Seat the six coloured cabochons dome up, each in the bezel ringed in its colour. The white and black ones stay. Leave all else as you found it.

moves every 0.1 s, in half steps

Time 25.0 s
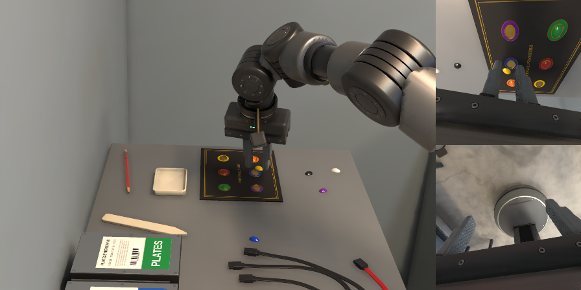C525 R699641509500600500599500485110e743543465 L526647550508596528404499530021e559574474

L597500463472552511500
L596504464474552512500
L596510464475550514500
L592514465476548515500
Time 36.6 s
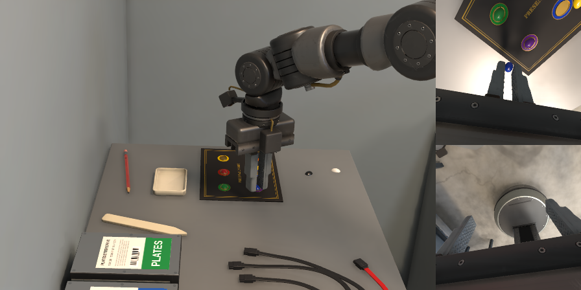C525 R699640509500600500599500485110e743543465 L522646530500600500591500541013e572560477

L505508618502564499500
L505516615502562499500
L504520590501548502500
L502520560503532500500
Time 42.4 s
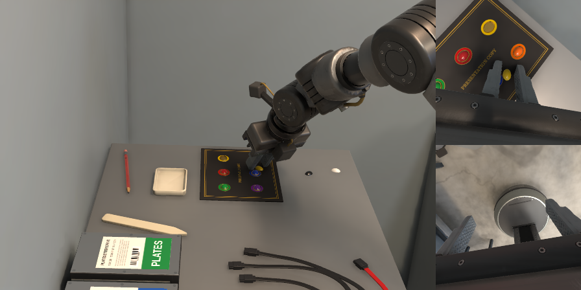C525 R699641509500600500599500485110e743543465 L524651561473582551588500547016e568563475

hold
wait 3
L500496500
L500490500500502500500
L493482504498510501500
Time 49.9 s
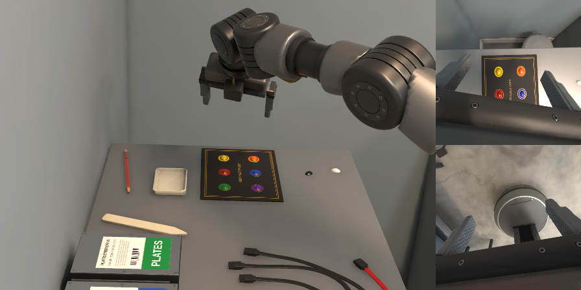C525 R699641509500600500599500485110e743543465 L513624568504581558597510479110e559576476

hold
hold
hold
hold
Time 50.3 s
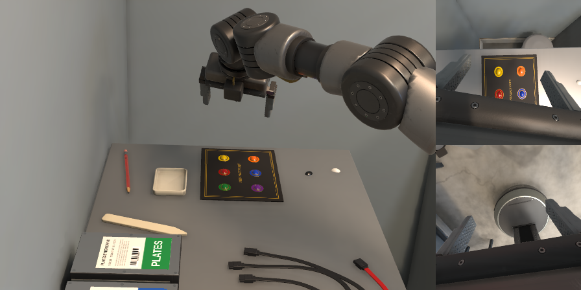C525 R699641509500600500599500485110e743543465 L513624568504581558597510479110e559576476

hold
hold
hold
hold
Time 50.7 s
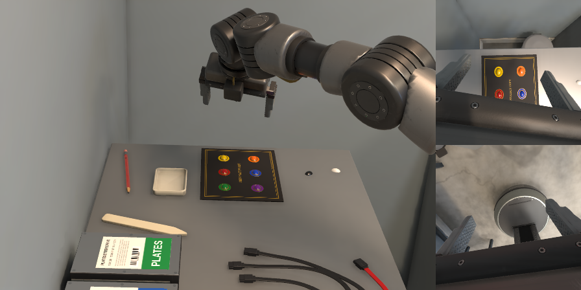C525 R699641509500600500599500485110e743543465 L513624568504581558597510479110e559576476

done
